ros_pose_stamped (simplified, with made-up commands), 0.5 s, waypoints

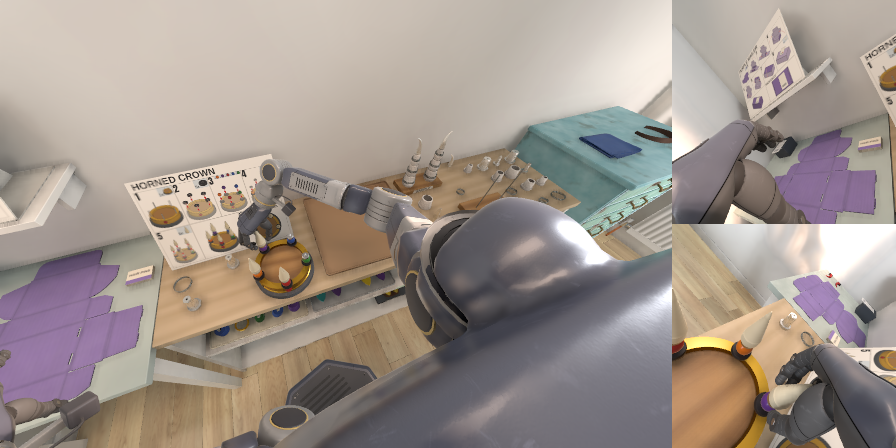R 549 -93 110, -1 0 -100, 1 100 0, 31, tips 15 24 124, 23 70 125, 6 69 125, -10 41 66, -22 39 59. L 400 329 264, 54 17 -82, -79 -24 -57, 96, tips 15 12 123, 21 -106 124, 4 -106 125, -13 -107 122, -28 -104 102. Base. Head -37 52. Camera 94 -46 696, 50 -37 -79, -60 -80 0
right_pose: {position: {x: 0.5493, y: -0.0927, z: 0.1100}, orientation: {x: -0.005, y: -1.000, z: 0.002, w: 0.003}}
right_gripper: {position: 0.0307}
right_thumb: {thumb_x: 0.0149, thumb_y: 0.0240, thumb_z: 0.1241}
right_index: {index_x: 0.0234, index_y: 0.0701, index_z: 0.1253}
right_middle: {middle_x: 0.0064, middle_y: 0.0693, middle_z: 0.1248}
right_ring: {ring_x: -0.0096, ring_y: 0.0406, ring_z: 0.0656}
right_little: {little_x: -0.0216, little_y: 0.0394, little_z: 0.0594}
left_pose: {position: {x: 0.4002, y: 0.3289, z: 0.2638}, orientation: {x: -0.768, y: 0.568, z: -0.175, w: 0.239}}
left_gripper: {position: 0.0960}
left_thumb: {thumb_x: 0.0150, thumb_y: 0.0120, thumb_z: 0.1231}
left_index: {index_x: 0.0211, index_y: -0.1057, index_z: 0.1242}
left_middle: {middle_x: 0.0040, middle_y: -0.1062, middle_z: 0.1253}
left_ring: {ring_x: -0.0125, ring_y: -0.1069, ring_z: 0.1215}
left_little: {little_x: -0.0281, little_y: -0.1044, little_z: 0.1022}
base: {forward: 0.0000, left: 0.0000, turn_left: 0.000}
head: {pan: -0.642, tilt: 0.901}

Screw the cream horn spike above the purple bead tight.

right_pose: {position: {x: 0.5495, y: -0.0904, z: 0.1107}, orientation: {x: 0.412, y: -0.911, z: 0.000, w: 0.002}}
right_gripper: {position: 0.0221}
right_thumb: {thumb_x: 0.0149, thumb_y: 0.0280, thumb_z: 0.1241}
right_index: {index_x: 0.0234, index_y: 0.0651, index_z: 0.1253}
right_middle: {middle_x: 0.0063, middle_y: 0.0653, middle_z: 0.1248}
right_ring: {ring_x: -0.0096, ring_y: 0.0407, ring_z: 0.0649}
right_little: {little_x: -0.0212, little_y: 0.0389, little_z: 0.0585}
left_pose: {position: {x: 0.4004, y: 0.3296, z: 0.2635}, orientation: {x: -0.768, y: 0.568, z: -0.175, w: 0.238}}
